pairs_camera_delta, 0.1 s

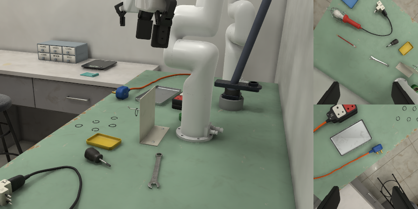R -108 -357 1427, -4 97 24, -82 10 -56, 89. L -10 -132 630, -14 94 31, -34 -34 88, 89. Camera 468, 3 -94 -34

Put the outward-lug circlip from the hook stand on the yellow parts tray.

L: grip=-40
